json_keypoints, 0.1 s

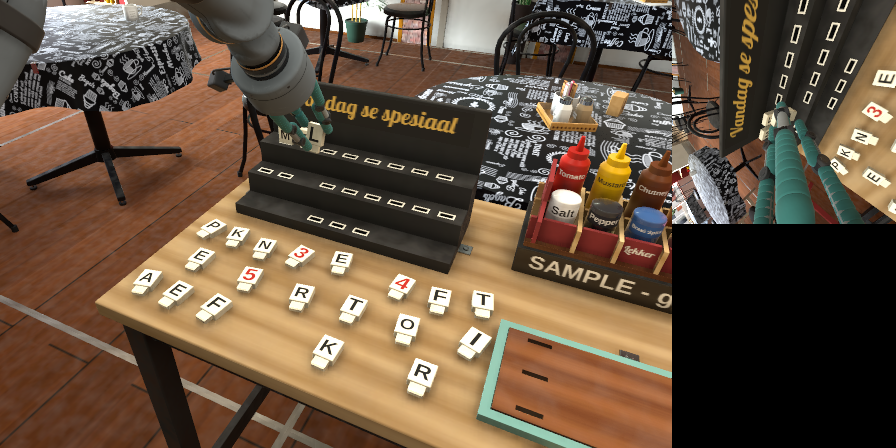R 797 99 178, 64 3 -76, -40 -84 -36, 35. Base. Camera 153 -252 511, 74 35 -58, 43 -90 1
{"arm": {"points": [720.1, 95.7, 269.7, 808.5, 122.2, 188.1, 786.5, 75.6, 168.0]}, "base": [0.0, 0.0, 0.000]}

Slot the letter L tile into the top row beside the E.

{"arm": {"points": [737.9, 96.3, 249.9, 837.4, 119.8, 182.9, 822.4, 80.1, 163.1]}}
